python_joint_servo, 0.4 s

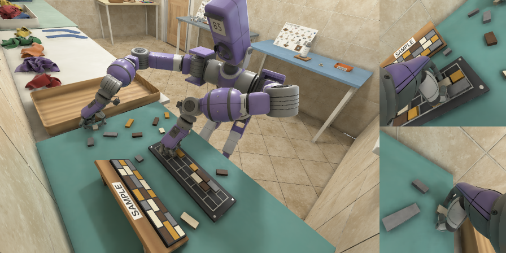R joints 128 65 -96 91 -121 66 -119, 620 -397 6, 0 0 -100, 89 -45 0, 15, tips 17 26 107, 17 68 108, 7 44 74, -10 41 66. L joints 149 19 -116 106 76 -58 79, 530 -25 22, -10 3 -99, -96 25 10, 9, tips 18 -30 107, 18 -62 108, 7 -45 63, -10 -43 56. Torso joints 296. Base. Camera 954 277 605, -67 -37 -64, -55 83 10
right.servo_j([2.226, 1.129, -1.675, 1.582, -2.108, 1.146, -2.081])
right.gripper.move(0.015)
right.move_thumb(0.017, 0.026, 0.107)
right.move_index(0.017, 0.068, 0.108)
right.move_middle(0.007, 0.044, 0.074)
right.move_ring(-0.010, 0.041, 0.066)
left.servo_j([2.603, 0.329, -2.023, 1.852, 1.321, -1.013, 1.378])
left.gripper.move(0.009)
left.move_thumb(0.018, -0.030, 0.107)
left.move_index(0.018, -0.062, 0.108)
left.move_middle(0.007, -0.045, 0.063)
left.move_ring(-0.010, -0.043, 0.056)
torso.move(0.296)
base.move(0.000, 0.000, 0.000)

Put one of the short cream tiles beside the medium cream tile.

right.servo_j([2.222, 1.130, -1.675, 1.582, -2.110, 1.142, -2.078])
right.gripper.move(0.008)
right.move_thumb(0.017, 0.031, 0.107)
right.move_index(0.018, 0.063, 0.108)
right.move_ring(-0.010, 0.040, 0.065)
left.servo_j([2.596, 0.320, -2.021, 1.840, 1.319, -1.012, 1.378])
left.gripper.move(0.000)
left.move_thumb(0.017, -0.035, 0.104)
left.move_index(0.019, -0.056, 0.105)
left.move_ring(-0.010, -0.043, 0.055)
